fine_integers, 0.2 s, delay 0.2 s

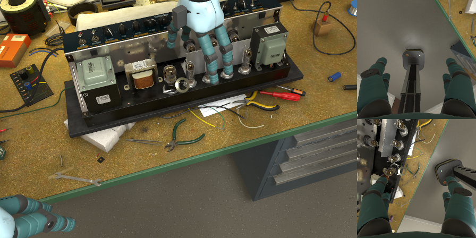R 450 -507 280, 0 0 -100, -92 39 0, 112, tips 19 -66 131, 19 66 131, -19 66 131, -19 -66 131. L 447 -57 344, 0 0 -100, 0 -100 0, 112, tips 19 66 131, 19 -66 131, -19 -66 131, -19 66 131. Camera 252 -95 684, 31 -51 -80, -88 -48 -4
45033,-50697,27957,-17334,26190,12,11170,1882,-6566,13122,1857,6576,13119,-1857,6576,13119,-1857,-6630,13083,44680,-5726,34429,-31396,-8,31,11170,1857,6611,13103,1857,-6615,13101,-1857,-6615,13101,-1857,6615,13100

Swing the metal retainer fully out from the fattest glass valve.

done
